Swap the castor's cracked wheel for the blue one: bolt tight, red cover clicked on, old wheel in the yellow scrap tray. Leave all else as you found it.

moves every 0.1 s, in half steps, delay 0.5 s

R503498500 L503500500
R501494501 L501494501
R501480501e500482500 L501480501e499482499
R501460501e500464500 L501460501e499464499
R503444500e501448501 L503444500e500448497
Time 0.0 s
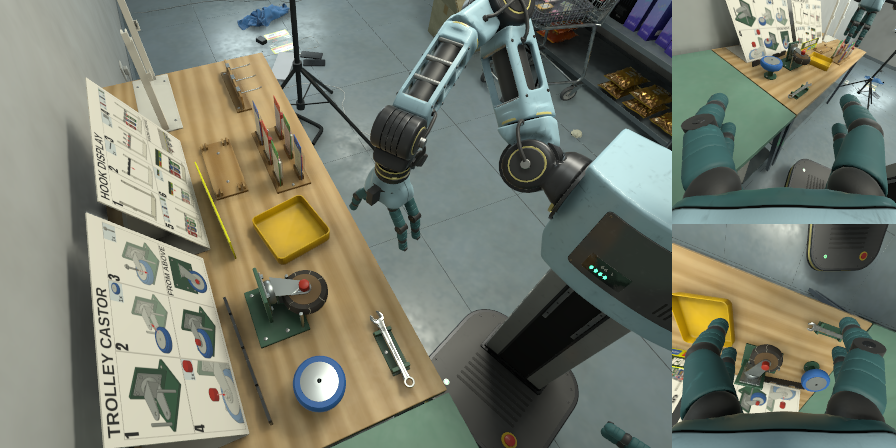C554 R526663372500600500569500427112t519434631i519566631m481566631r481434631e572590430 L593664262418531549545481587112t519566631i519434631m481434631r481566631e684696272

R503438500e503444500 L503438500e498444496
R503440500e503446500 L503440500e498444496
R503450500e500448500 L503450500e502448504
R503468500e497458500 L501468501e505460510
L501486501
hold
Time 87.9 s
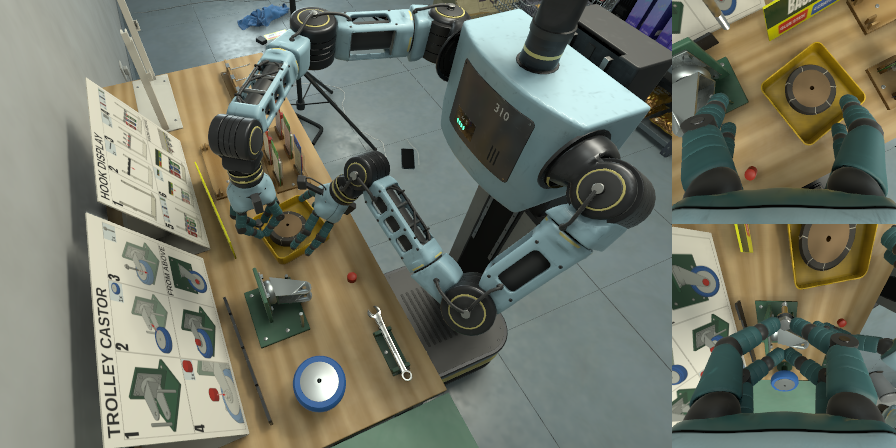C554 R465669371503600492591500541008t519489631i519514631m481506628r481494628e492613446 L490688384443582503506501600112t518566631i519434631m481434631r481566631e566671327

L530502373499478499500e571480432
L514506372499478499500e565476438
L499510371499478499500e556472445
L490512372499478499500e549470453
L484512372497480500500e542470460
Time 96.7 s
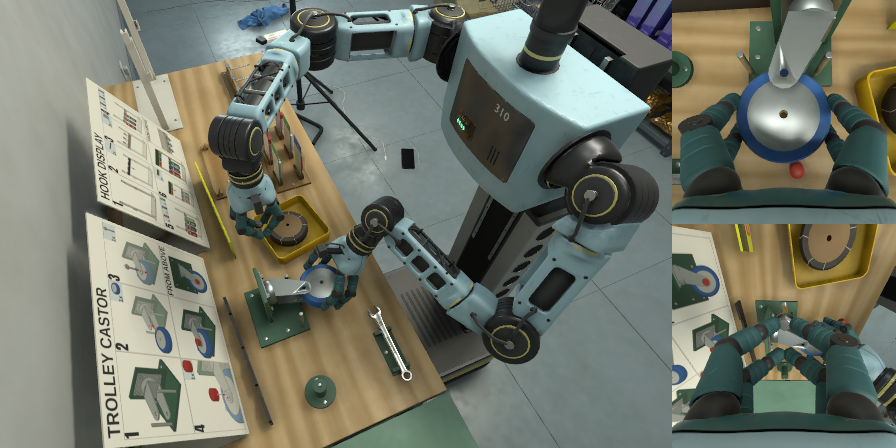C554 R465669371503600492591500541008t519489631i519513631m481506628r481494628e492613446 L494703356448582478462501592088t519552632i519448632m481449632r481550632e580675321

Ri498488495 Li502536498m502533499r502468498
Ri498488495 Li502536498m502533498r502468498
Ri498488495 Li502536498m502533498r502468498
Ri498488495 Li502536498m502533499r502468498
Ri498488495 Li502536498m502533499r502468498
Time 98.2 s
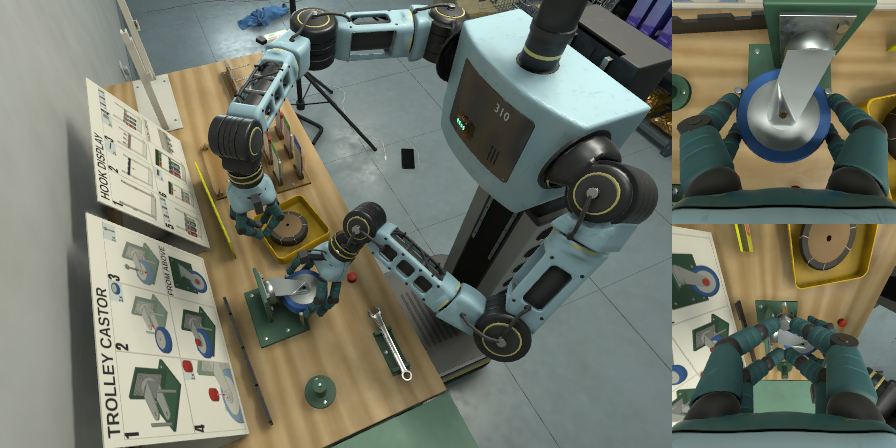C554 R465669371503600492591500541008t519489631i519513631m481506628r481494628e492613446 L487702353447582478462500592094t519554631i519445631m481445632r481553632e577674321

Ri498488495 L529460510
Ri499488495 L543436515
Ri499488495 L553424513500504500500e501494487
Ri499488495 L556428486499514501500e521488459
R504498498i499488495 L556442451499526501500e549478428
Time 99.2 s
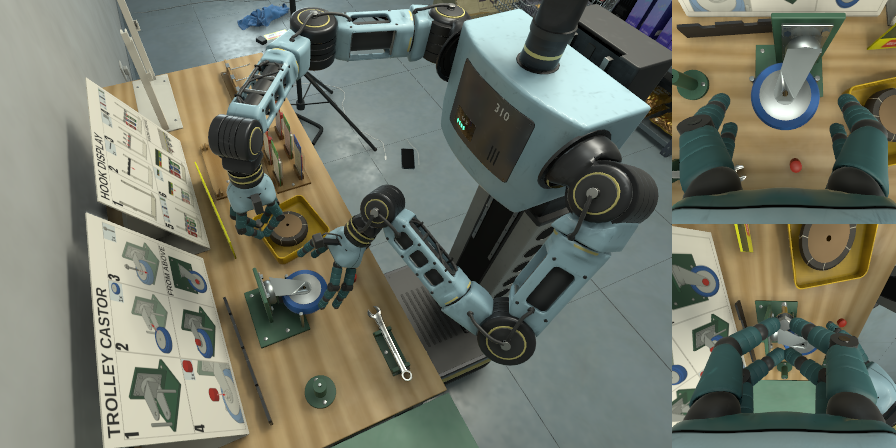C554 R465669371503600492591500541008t519489631i519513631m481506628r481494628e492613446 L496689354445581480466500594112t519564631i519436631m481436631r481564631e581672315

R579510434500454500500i499488495 L547474405499544504500
R579510434500454500500i499488495 L539476419499538504500
R575514436499456499500i499488495 L530480438500530506500
R559530451499466499500i499488495e520514451 L517486464
R538546470497478500500i499488495e513516465 L508492483
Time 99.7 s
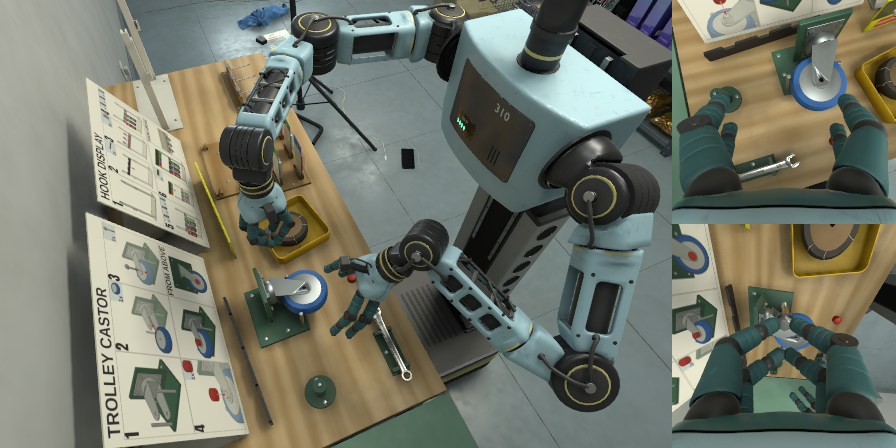C554 R473670363505600493583500556008t519489631i519513631m481506628r481494628e493614439 L507683334438579498497500600112t519564631i519436631m481436631r481564631e605658293

R519552488i499488495e508520483
R507546498i499487495
R503528503i499487495
Ri499488495
hold
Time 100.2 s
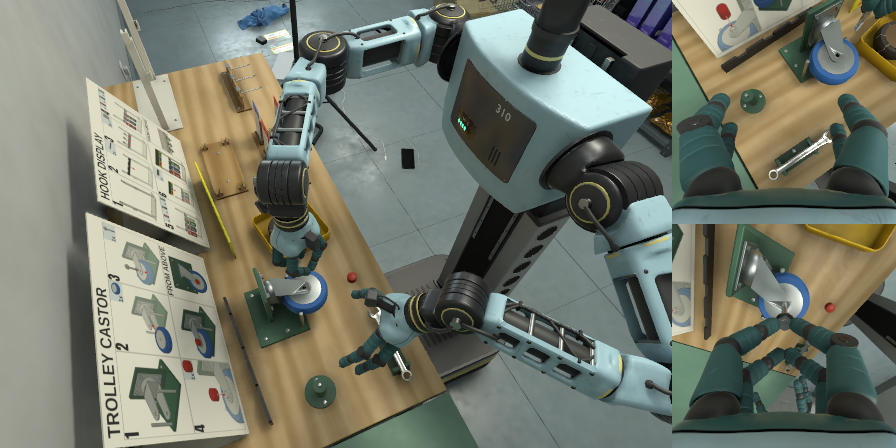C554 R488674350507600495563499578008t519489631i519513631m481506628r481494628e498617428 L514679320437577513520500598112t519564631i519436631m481436631r481564631e619638285

hold
hold
hold
hold
R499498504 L502498504
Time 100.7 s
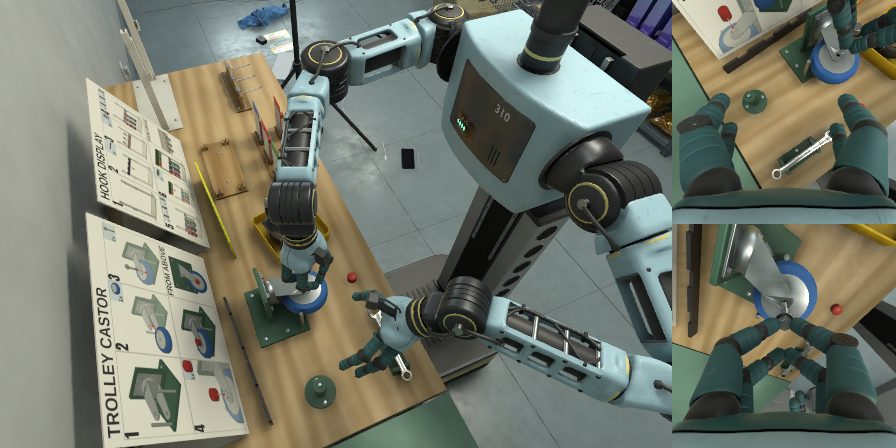C554 R490681349507600495560500580008t519489631i519513631m481506628r481494628e498620428 L513679320437577513520500598112t519564631i519436631m481436631r481564631e620638285

hold
L500498506
L502498504
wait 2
R502500504500500497500
R500502506498500496500
R500506506
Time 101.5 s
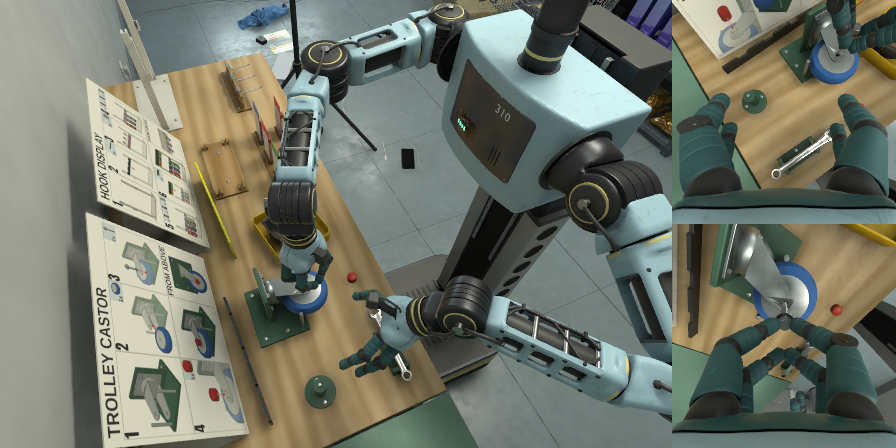C554 R489681349507600495560500580008t519489631i519513631m481506628r481494628e498620428 L513679320437577513520500598112t519564631i519436631m481436631r481564631e619638285

R502510504497500497500
R502512504
R502516504
R500520503
R500526503
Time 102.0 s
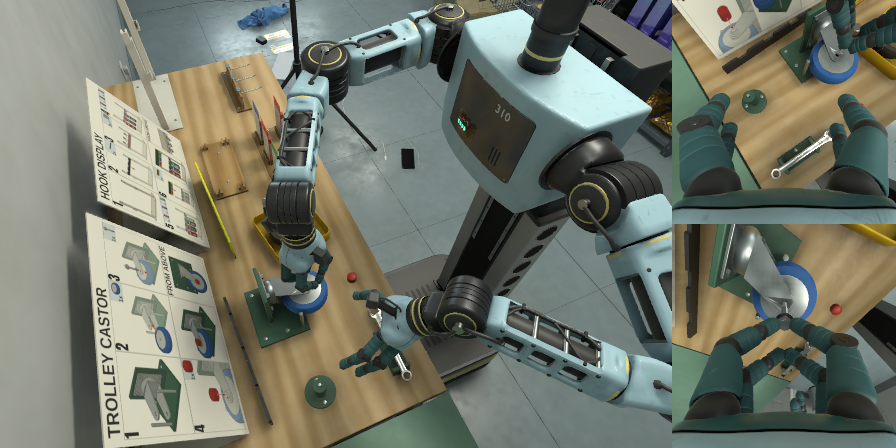C554 R489682349508599494560500580008t519489631i519513631m481506628r481494628e498620428 L514679320437577513520500598112t519564631i519436631m481436631r481564631e619638285

R503530503
R503534503
R503530503
R503524503500500503500
R503518503502500504500
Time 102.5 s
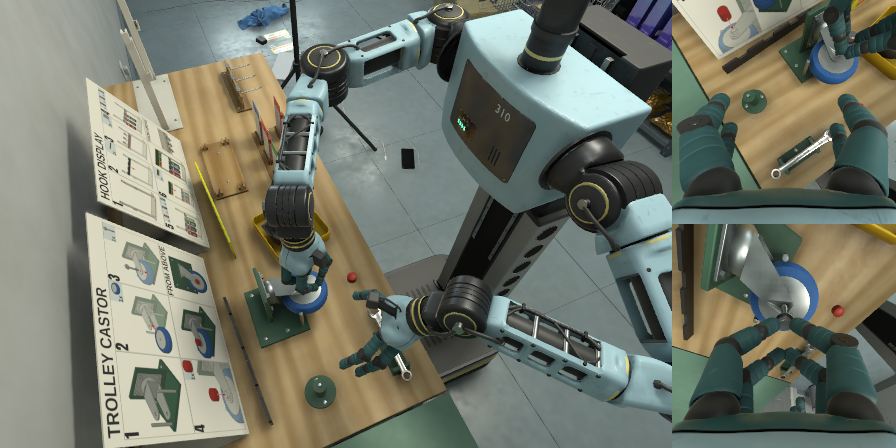C554 R489687349509599493560500580008t519489631i519513631m481506628r481494628e498622428 L514679320437577513520500598112t519564631i519436631m481436631r481564631e619638285

R503514503503500506500
R503510503
hold
hold
R499502501500526500500
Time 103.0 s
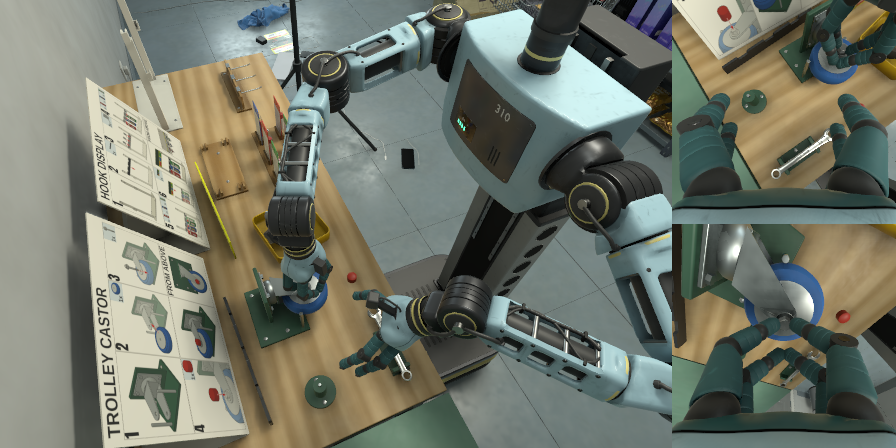C554 R489692350508600494560500580008t519489631i519513631m481506628r481494628e498625428 L513679320437577513520500598112t519564631i519436631m481436631r481564631e619638285

R494502497500558500500e501496496
R488502495500596500500
R484502494500624500500
R481502497499642499500
R479502500499648499500e501496499
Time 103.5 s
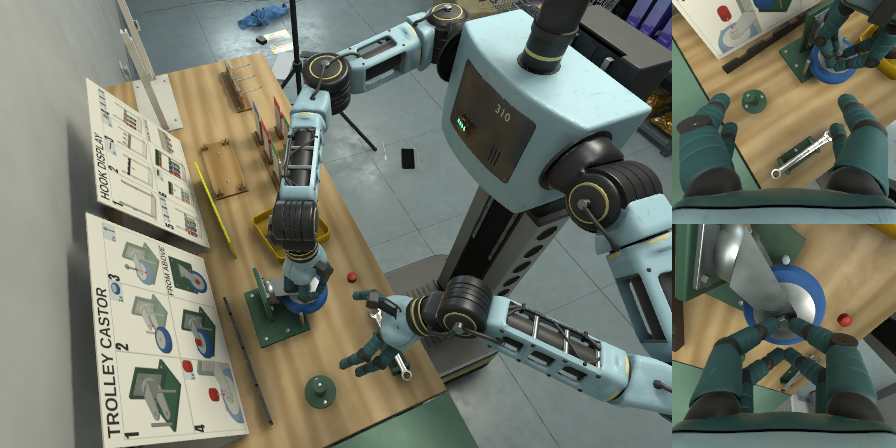C554 R489693349506600494566500575008t519488631i519513630m481506628r481494628e499626427 L514679320437577513520500598112t519564631i519436631m481436631r481564631e619638285

R479502505499650499500e500492497
R481502509500652500500
R482502514500652500500
R484502518500652500500
R488502522500650500500e501496496
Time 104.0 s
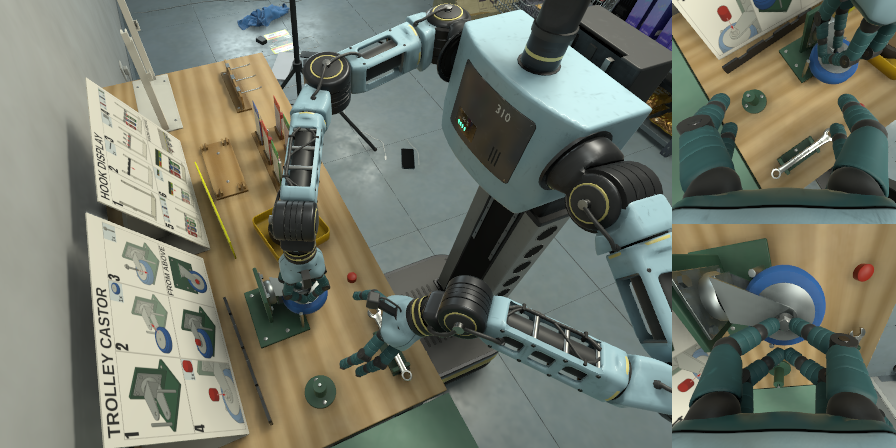C554 R486693348500600492600500505008t519488630i519513630m481506628r481494628e499625427 L514679320437577513520500598112t519564631i519436631m481436631r481564631e619638285

R493502523499650501500e500496497
R497502524500652500500e501496496 Le499498499
R501502525500652500500e501500496
R505502524500652500500e503502494
R509502522501650501500e503504500
